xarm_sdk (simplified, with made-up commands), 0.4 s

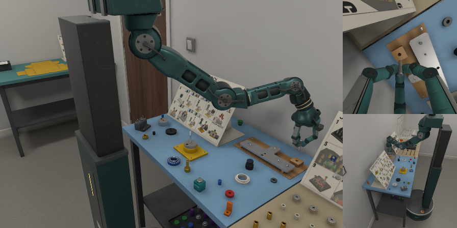R 584 -318 954, 0 1 -100, -51 86 0, 2, tips 0 -11 152, 11 7 151, -4 2 150. Base. Camera -335 -791 1529, 49 75 -44, 83 -55 -2
arm.set_servo_cartesian([583.5, -317.9, 954.0, 179.7, 0.2, -149.6])
arm.set_gripper_position(14)
arm.move_thumb(0.0, -11.2, 151.7)
arm.move_index(11.3, 6.5, 151.1)
arm.move_middle(-3.6, 2.1, 150.3)
base.move(0.0, 0.0, 0.0)

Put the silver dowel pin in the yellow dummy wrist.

arm.set_servo_cartesian([583.8, -318.1, 980.8, 179.7, 0.2, -149.7])
arm.set_gripper_position(0)
arm.move_thumb(0.0, 1.8, 144.7)
arm.move_index(-4.7, -2.5, 141.1)
arm.move_middle(7.0, -3.5, 143.3)
